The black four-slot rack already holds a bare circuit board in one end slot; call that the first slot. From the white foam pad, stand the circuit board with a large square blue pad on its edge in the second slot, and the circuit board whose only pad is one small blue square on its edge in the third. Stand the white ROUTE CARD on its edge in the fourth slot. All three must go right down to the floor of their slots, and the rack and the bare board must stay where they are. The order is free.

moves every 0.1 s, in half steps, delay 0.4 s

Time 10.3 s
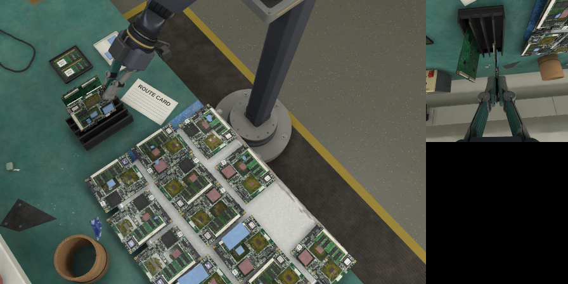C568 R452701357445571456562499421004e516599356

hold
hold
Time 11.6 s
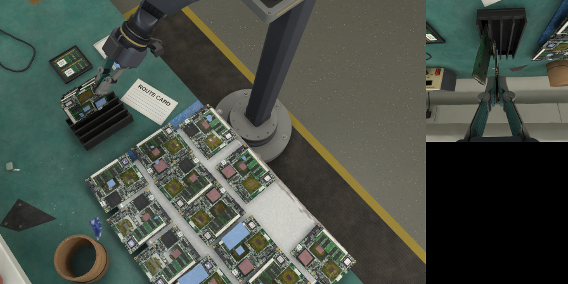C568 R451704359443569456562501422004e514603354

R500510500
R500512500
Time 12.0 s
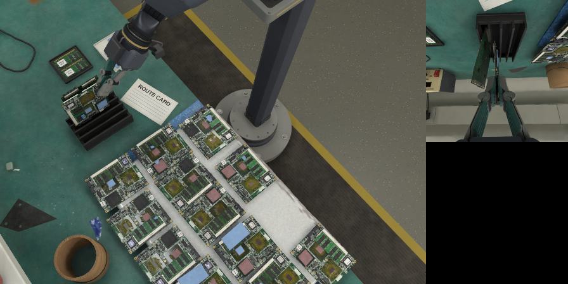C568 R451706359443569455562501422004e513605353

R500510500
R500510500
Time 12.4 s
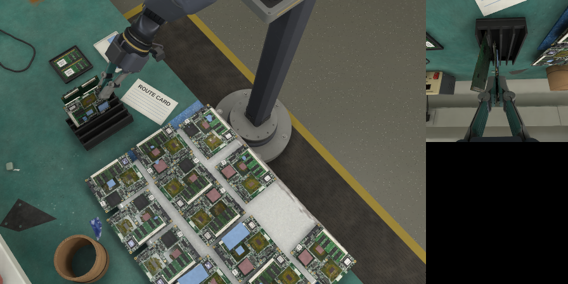C568 R451709359443569455562501422004e512608352

R500510500
R500510500
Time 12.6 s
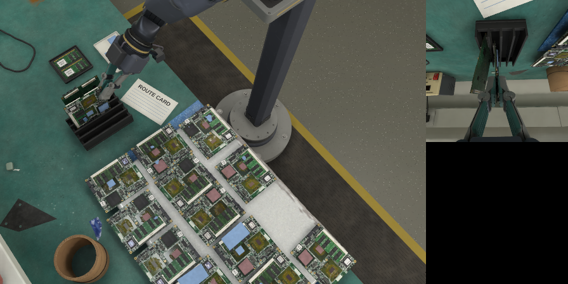C568 R451710359443569455562501422004e511609352

R500510500
R500510500
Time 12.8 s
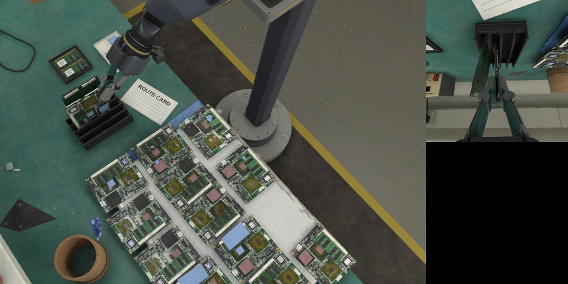C568 R451711359443569455562501422004e511610351

R500500500
hold
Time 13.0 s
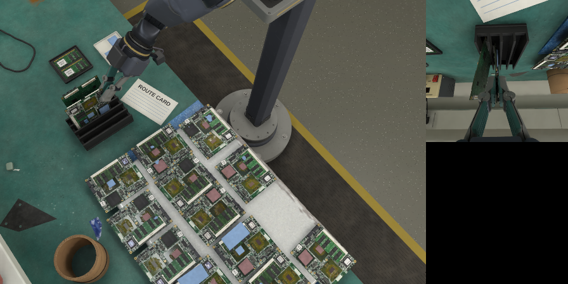C568 R451712359443569455562501422004e510612351

hold
hold
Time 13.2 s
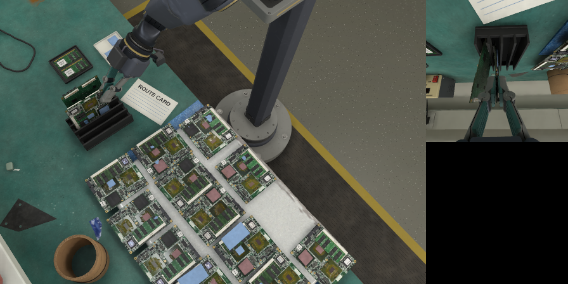C568 R451713359443569455562501422004e510613351

hold
hold
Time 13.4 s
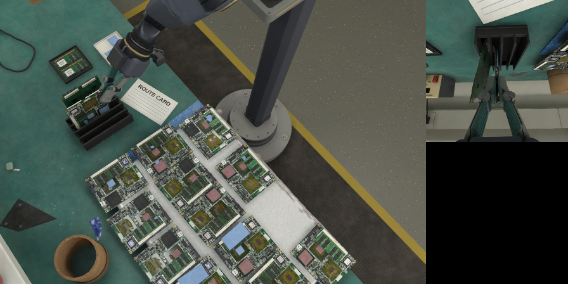C568 R451713359443569455562501422004e510612351

R502500499500500500510
hold
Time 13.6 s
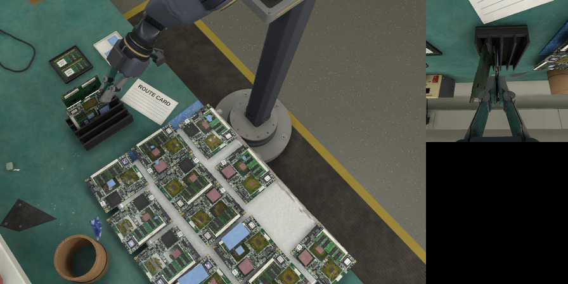C568 R451713359443569455562501422004e510612351

R500500500
hold
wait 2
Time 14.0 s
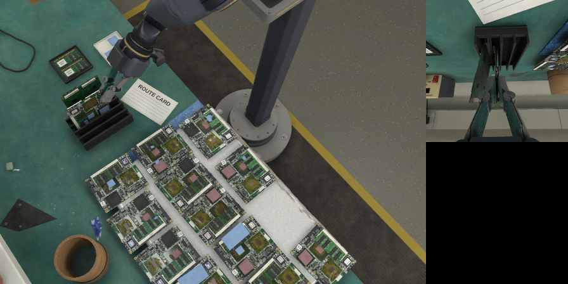C568 R451713359443569455562501422004e510612351

R501498502
R508490506
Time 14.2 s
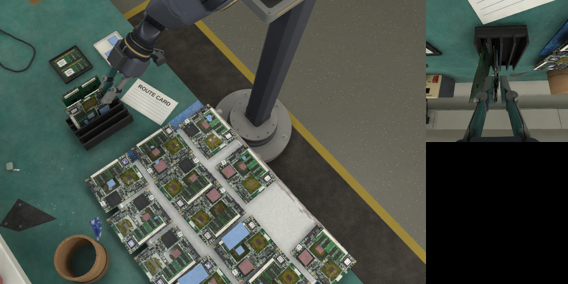C568 R451713359443569455562501422014e510612351

R516480513
R526468520
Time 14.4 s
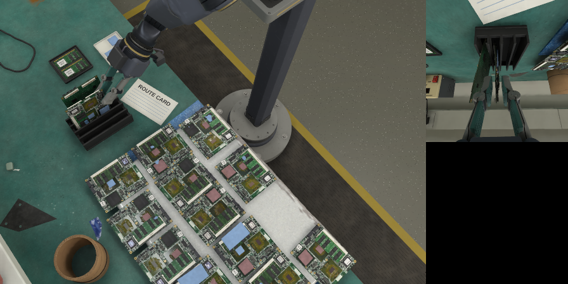C568 R451713359443569455562501422016e510612351

R535464523
R533472509499500498500
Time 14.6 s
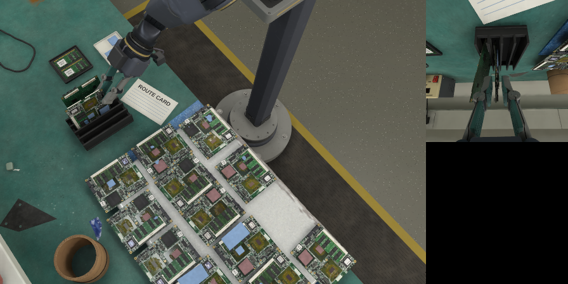C568 R451712359443569455562501422016e510612351

R528480487496502495500
R527480470486506489500e523466512
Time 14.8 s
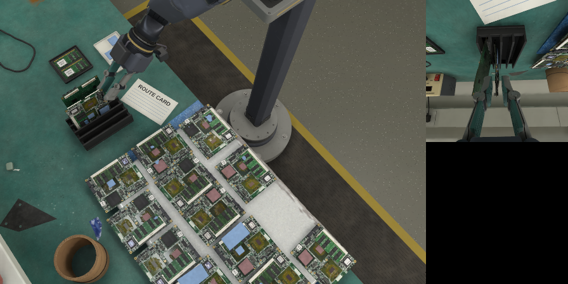C568 R453710361443569455562501422016e511610352

R524478460475510482540
R512480454464512472540
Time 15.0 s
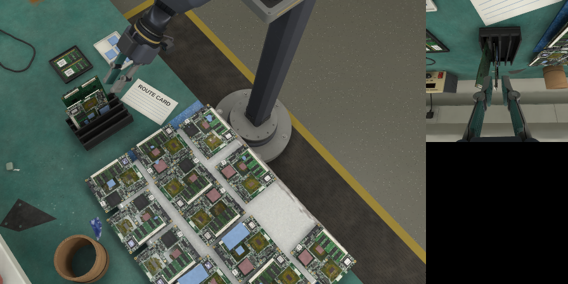C568 R458706364443569455562501422016e512606353

R499484454455514467540
R493492457451516465540e443498534
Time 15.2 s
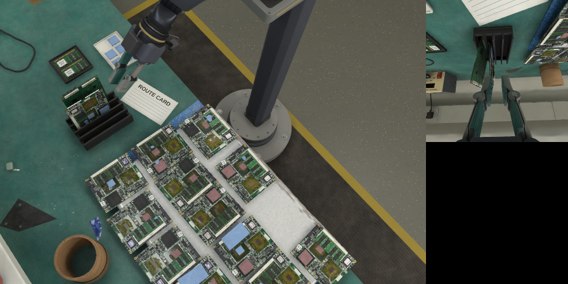C568 R461703361444569454561497421016e515602354

R490502456451516462540e441516525
R492512455451516462540e436532519
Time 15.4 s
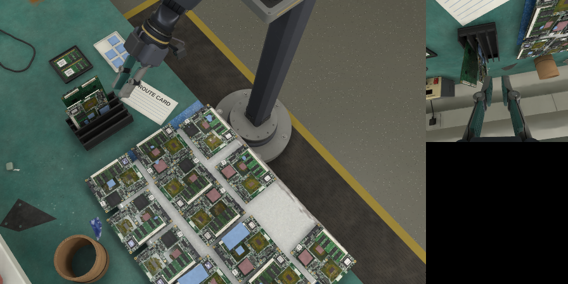C568 R463701356448568449557483419016e517598356

R493522457451516462540e433548513
R491532458451516462538e432564509
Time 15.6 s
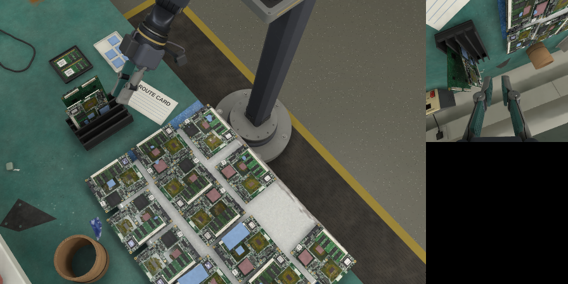C568 R463700351453565440548462421017e512595361

R491540458451516465500e432576509
R492548462455514467500e438586509
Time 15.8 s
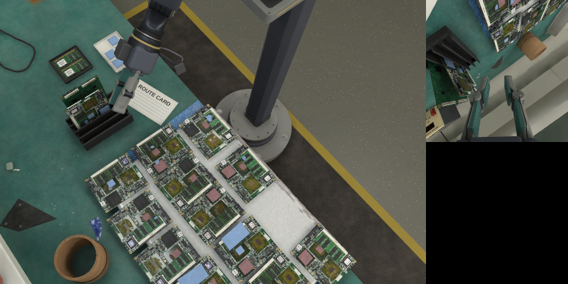C568 R461700346458559431536441428030e505596364

R492556468462512472500
R494558477474508480500
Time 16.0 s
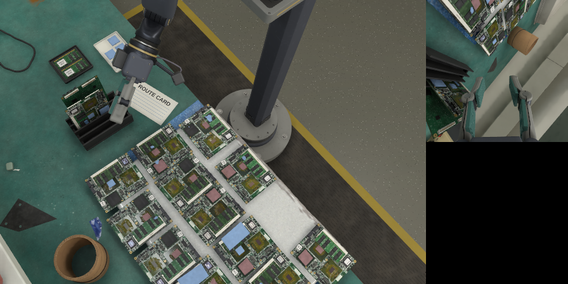C568 R461703341461551423522424439047e498601366

R497556484486506489500
R498544491
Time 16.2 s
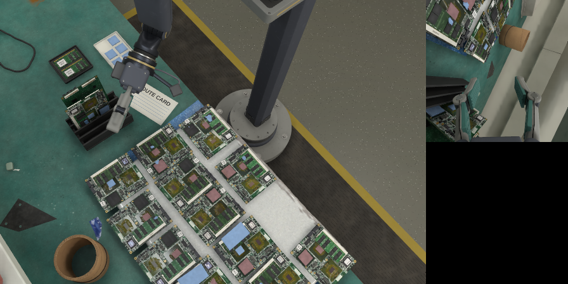C568 R460708336462541417507412453065e491609367

R499526496499500498500
R500512500
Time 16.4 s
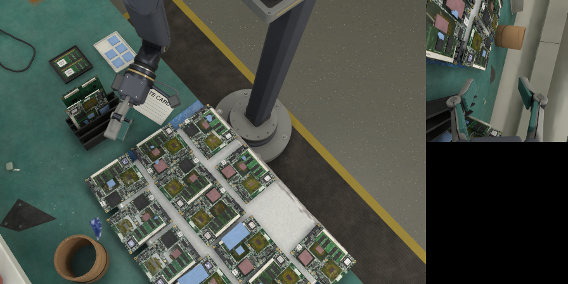C568 R459714333462533414496406465072e484619368

hold
hold
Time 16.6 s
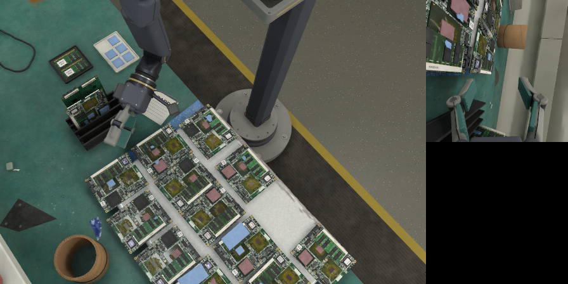C568 R459720331462531413492405470072e481627368

R499500498
R494502487
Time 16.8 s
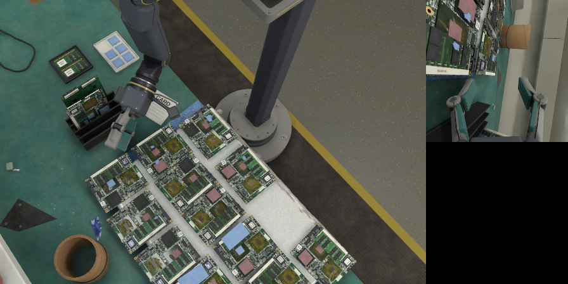C568 R458722331462530413492405470072e481631368

R490502475
R487504465e511500486
R483504460e513502484
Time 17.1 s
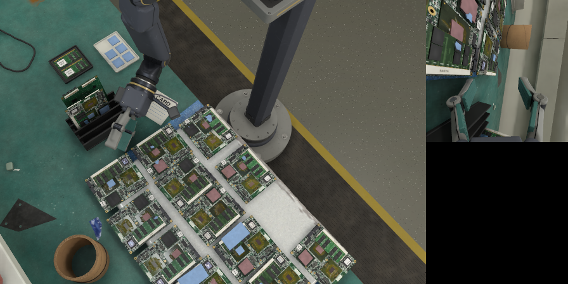C568 R458722331462531413492405470072e480631368

R485504463
R488502469
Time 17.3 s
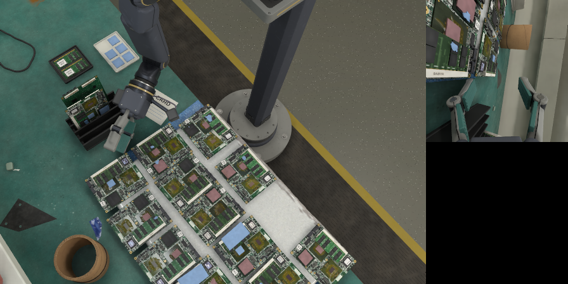C568 R458723329462531413492405470072e481631368

R489502478
R493500482500498500492
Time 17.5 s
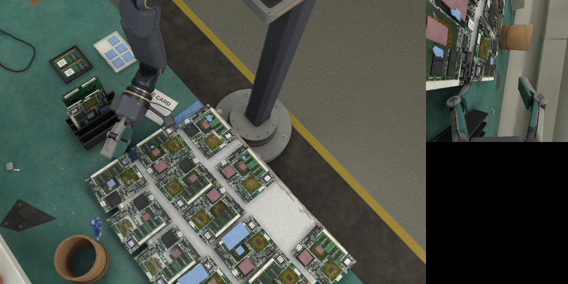C568 R456723325462531413492405470072e482631367

R497498490
R499494496
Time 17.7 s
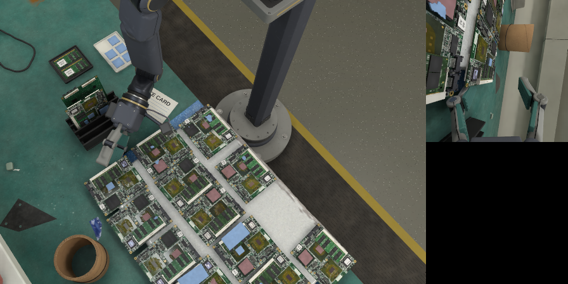C568 R454723321462531413492405470072e483632365

R500494500
hold
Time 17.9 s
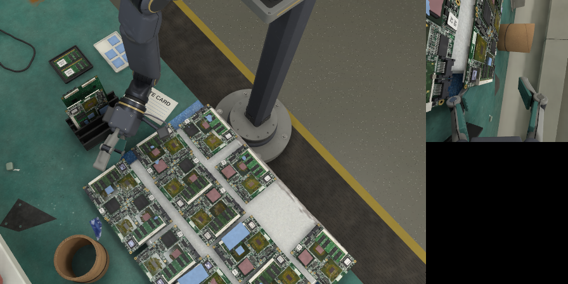C568 R453724319462531413492405470072e483632365

hold
R500500500500500500460
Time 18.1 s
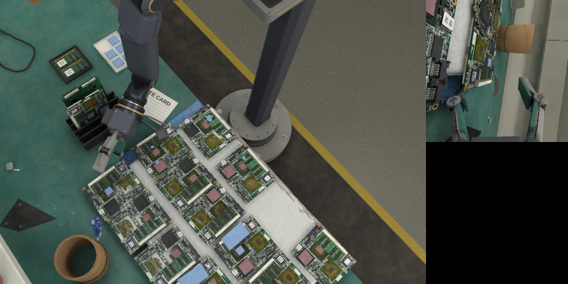C568 R453723318463531412493405470072e483632365

R500500500500500500460
R500500500500500500460
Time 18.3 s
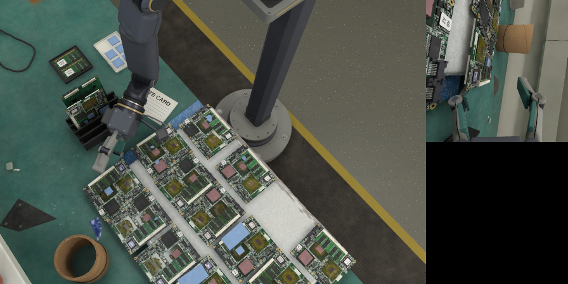C568 R453723318463531412492405470066e483631365

R500500500500500500460
R500500500500500500460
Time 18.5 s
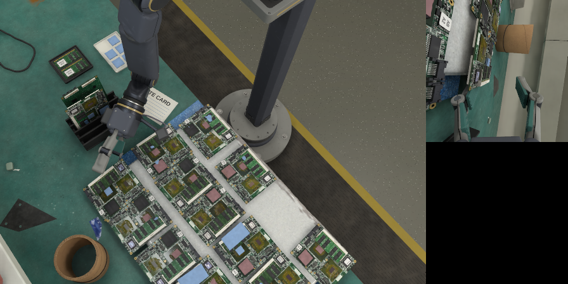C568 R453723318463531412492405470063e483631365

R500500500500500500463
hold
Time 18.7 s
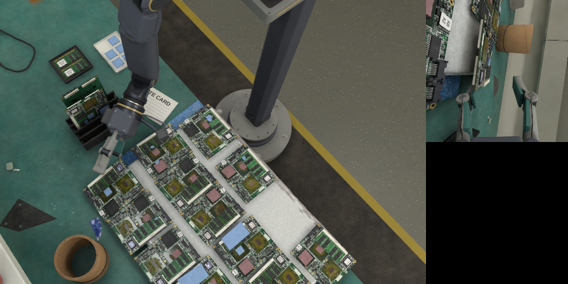C568 R453723318463531412492405470050e483631365

hold
hold
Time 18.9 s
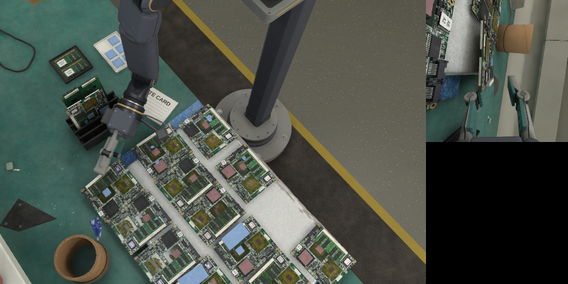C568 R453723318463531412492405470032e483631365

hold
hold
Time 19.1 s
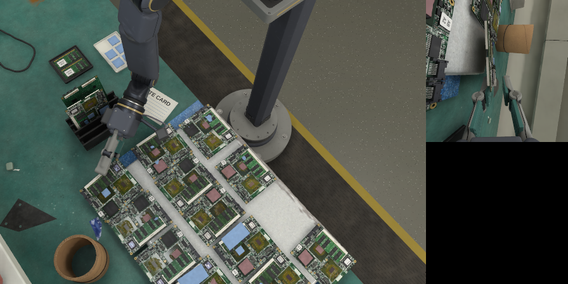C568 R453723318463531412492405470010e483631365

hold
R500492500
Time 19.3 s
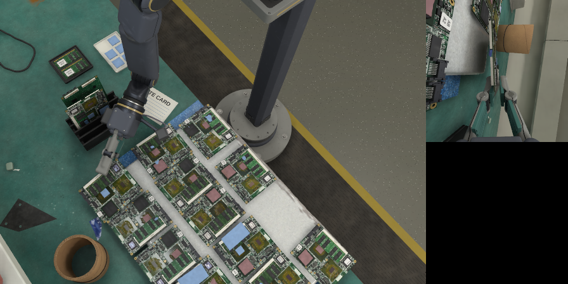C568 R453723318463531412492405470008e483631365

R500482503499502498500
R501474507498508491500
R503470513496516485500
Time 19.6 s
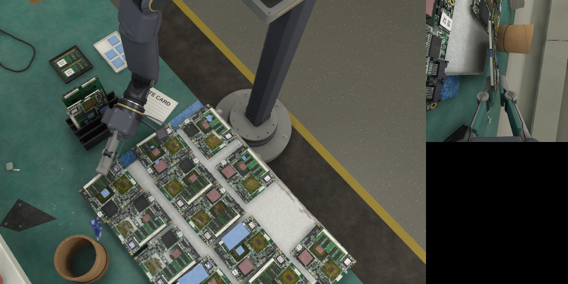C568 R453723318463531412492405470007e483631365

R503470523493528475500
R505474532491536464500e501456517
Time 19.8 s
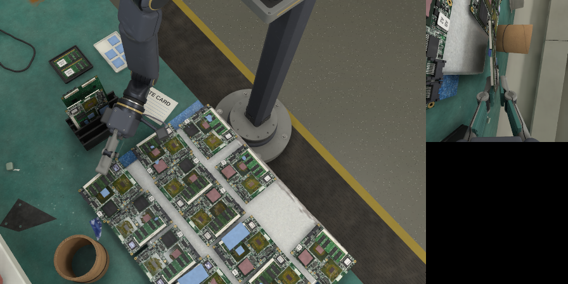C568 R453722318463531412492405470007e483630365

R505478535490540459500
R506482536490542459500
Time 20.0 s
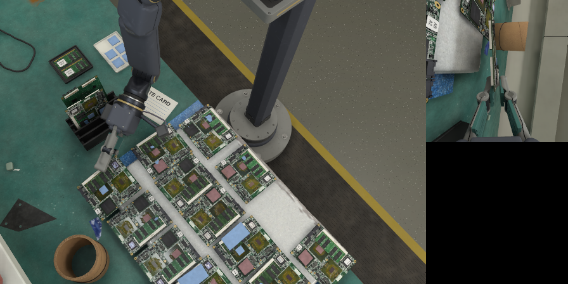C568 R453718319460532414487405471007e483627366

R508484538489544458500
R508484538489544458500
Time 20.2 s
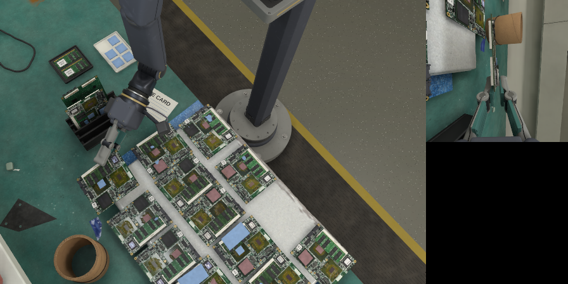C568 R453715322454534418473407476007e484622367

R506484536489542458500
R506486536489542458500
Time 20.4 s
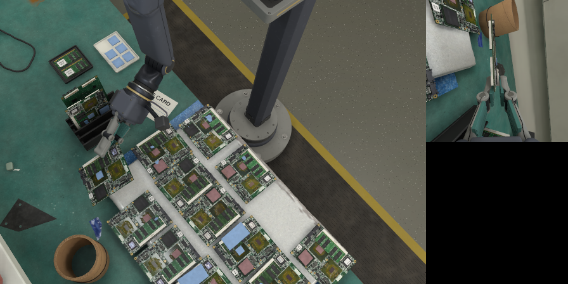C568 R454713326447539425455412485007e484617370

R508488538490544459500
R509488539490544459500
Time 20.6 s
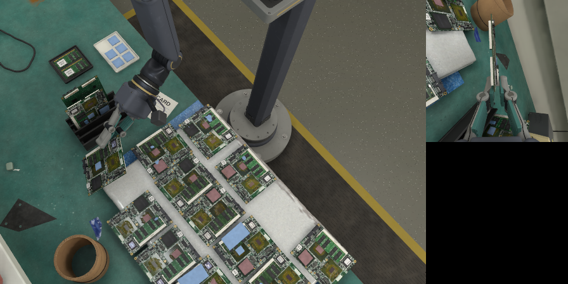C568 R455711330442546433439420498007e484612373

R509488539489542458500e515456534
R509490536489542458500
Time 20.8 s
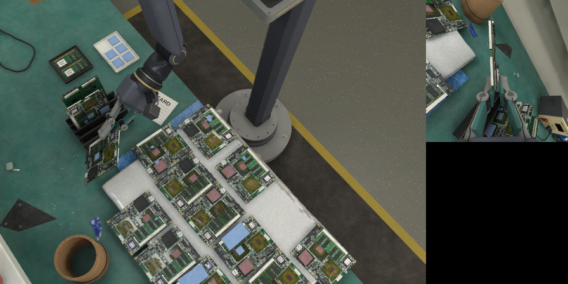C568 R456709336439555443426435516007e485604379

R509490536489544458500
R509492536490544459500
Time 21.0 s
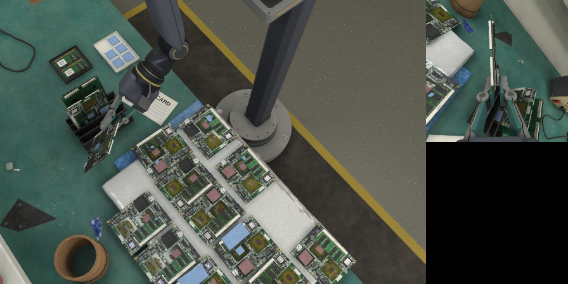C568 R457708339439561449422445528007e485601381

R508494538490540462500
R503496536491538464500
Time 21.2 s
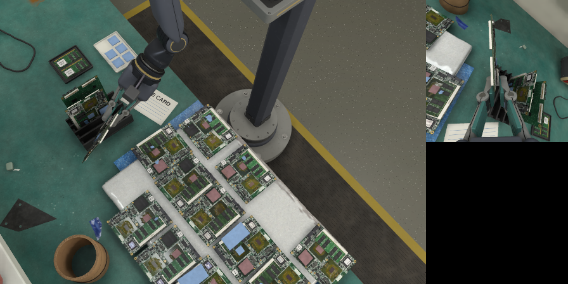C568 R458707343442569456419460543007e487596385

R498502535492530471500
R491508533495518481500
